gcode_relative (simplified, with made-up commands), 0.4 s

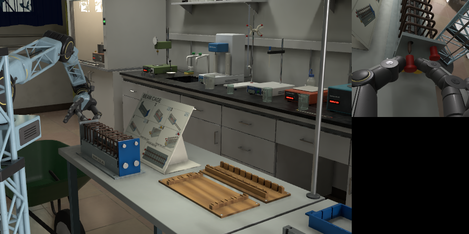R 744 -83 132, -74 -44 -51, -63 72 28, 12, tips 0 -19 176, 30 111 167, 0 16 178, -30 111 167. Base. Camera -1214 -828 621, 96 16 -23, 16 -99 0

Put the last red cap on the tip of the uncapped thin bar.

G91 G1 X-10.9 Y-10.3 Z0.2 A0.0 B-0.2 C-0.5 S9.6
M100 (index) 0.0 4.7 -3.1
M100 (middle) 0.0 1.2 0.6
M100 (ring) 0.0 4.8 -3.5
